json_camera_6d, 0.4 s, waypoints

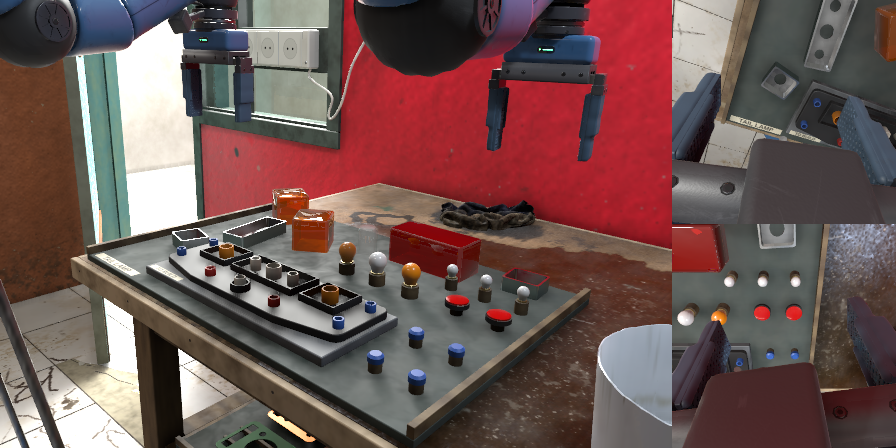R 240 -95 674, -3 95 30, 85 18 -50, 94. L -188 -179 902, -3 95 30, 85 18 -50, 94. Base. Camera 320, 3 -95 -30
{"right": {"position": [0.240, -0.095, 0.674], "rotation": [0.530, -0.243, 0.812, 0.847, 0.182, -0.499], "gripper": 0.094}, "left": {"position": [-0.188, -0.179, 0.902], "rotation": [0.530, -0.242, 0.812, 0.847, 0.182, -0.499], "gripper": 0.094}, "base": [0.000, 0.000, 0.000]}

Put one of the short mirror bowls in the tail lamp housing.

{"right": {"position": [0.241, -0.095, 0.674], "rotation": [0.530, -0.242, 0.812, 0.847, 0.182, -0.499], "gripper": 0.094}, "left": {"position": [-0.187, -0.179, 0.903], "rotation": [0.530, -0.242, 0.813, 0.847, 0.182, -0.499], "gripper": 0.094}, "base": [0.053, 0.057, -0.063]}
